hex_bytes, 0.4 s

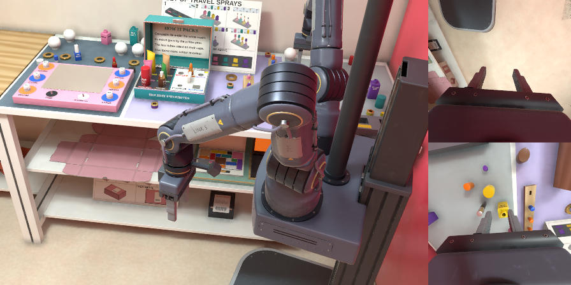R 389 836 1612, 0 100 1, -99 0 16, 36. L -51 822 814, 0 100 0, -35 0 -94, 60. Base. Camera 1749, 3 61 80, 100 -5 0

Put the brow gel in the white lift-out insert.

76C59489680A826857AC88057FD7FC800800800740800800800
